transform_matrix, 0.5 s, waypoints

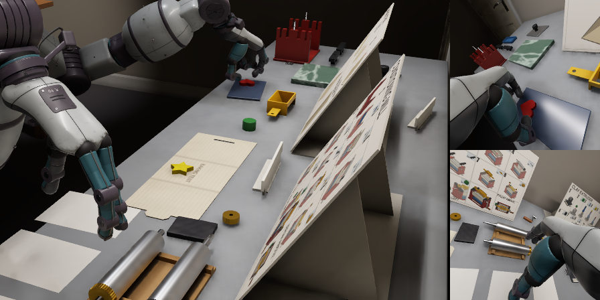R 653 98 915, 0 0 -100, 100 0 0, 119, tips 21 -14 152, 30 130 154, 6 130 155. L 280 922 821, 0 0 -100, -10 -99 0, 29, tips 24 -24 133, 25 -93 135, 9 -54 92. Camera 1214 -277 1299, -58 70 -42, 76 65 4
right matrix: 0.000 1.000 0.003 0.653 1.000 0.000 0.000 0.098 0.000 0.003 -1.000 0.915; gripper: 0.119; thumb: 0.021 -0.014 0.152; index: 0.030 0.130 0.154; middle: 0.006 0.130 0.155
left matrix: 0.995 -0.100 -0.005 0.280 -0.100 -0.995 -0.001 0.922 -0.004 0.002 -1.000 0.821; gripper: 0.029; thumb: 0.024 -0.024 0.133; index: 0.025 -0.093 0.135; middle: 0.009 -0.054 0.092

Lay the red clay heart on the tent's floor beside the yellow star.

left matrix: 0.995 -0.101 -0.004 0.282 -0.101 -0.995 0.003 0.922 -0.005 -0.002 -1.000 0.803
